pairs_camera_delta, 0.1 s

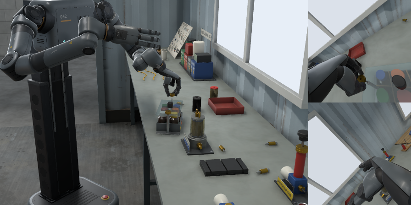R -39 -263 1427, 55 -6 83, 82 25 -52, 96, tips 17 -13 122, 29 106 123, 6 107 125, -18 107 121. L 89 -46 1831, 0 94 34, -91 14 -39, 18, tips 17 -27 123, 25 -63 125, 6 -60 124, -14 -43 56. Base. Camera 692, 0 -94 -33

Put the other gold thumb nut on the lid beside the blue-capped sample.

R: position x=+0 y=+0 z=+0 | L: position x=+0 y=+0 z=-4 rotation rx=-0.4 ry=+0.6 rz=+0.2 grip=-15 thumb thumb_x=+3 thumb_y=-20 thumb_z=-6 index index_x=-1 index_y=+12 index_z=-4 middle middle_x=+0 middle_y=+8 middle_z=-4 ring ring_x=+0 ring_y=+0 ring_z=+0 | base forward=+0 left=+0 turn_left=+0.0
